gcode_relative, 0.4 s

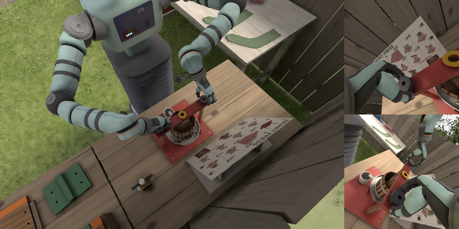R 512 -176 267, -1 0 -100, 10 100 0, 43, tips 12 12 104, 18 68 106, 4 68 106. L 512 56 266, 0 -1 -100, -97 -24 1, 43, tips 13 -11 105, 18 -67 106, 4 -67 105. Base. Camera 789 -261 966, -38 21 -90, 57 82 -5

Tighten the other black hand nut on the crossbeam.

T1 G91 G1 X-0.3 Y0.2 Z0.3 A-0.1 B-0.4 C25.6 S18.1
T1 M100 (thumb) 1.2 11.0 -1.9
T1 M100 (index) -1.0 -7.9 -1.0
T1 M100 (middle) 0.0 -4.7 -1.0
T2 G91 G1 X0.5 Y-0.8 Z0.1 A0.1 B-0.6 C24.8 S33.0
T2 M100 (thumb) 0.1 -1.6 0.1
T2 M100 (index) 0.0 2.2 0.0
T2 M100 (middle) 0.0 2.1 0.0
